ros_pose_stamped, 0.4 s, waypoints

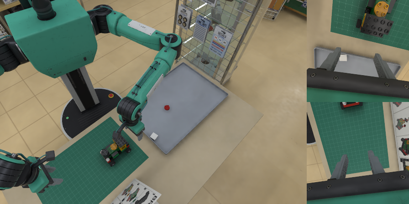R 643 -262 215, -3 26 -97, 99 15 1, 46. L 621 79 136, 0 0 -100, -98 -22 0, 76. Base. Camera 977 -63 963, -45 32 -84, 56 83 1
right_pose: {position: {x: 0.6431, y: -0.2617, z: 0.2148}, orientation: {x: -0.648, y: -0.751, z: -0.089, w: 0.095}}
right_gripper: {position: 0.0458}
left_pose: {position: {x: 0.6210, y: 0.0795, z: 0.1363}, orientation: {x: -0.781, y: 0.625, z: -0.001, w: 0.001}}
left_gripper: {position: 0.0758}
base: {forward: 0.0000, left: 0.0000, turn_left: 0.000}

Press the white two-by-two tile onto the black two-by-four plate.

right_pose: {position: {x: 0.6433, y: -0.2619, z: 0.2134}, orientation: {x: -0.648, y: -0.751, z: -0.088, w: 0.095}}
left_pose: {position: {x: 0.6444, y: 0.1709, z: 0.0892}, orientation: {x: -0.816, y: 0.579, z: -0.002, w: -0.001}}
left_gripper: {position: 0.0458}
base: {forward: -0.0001, left: 0.0000, turn_left: 0.000}
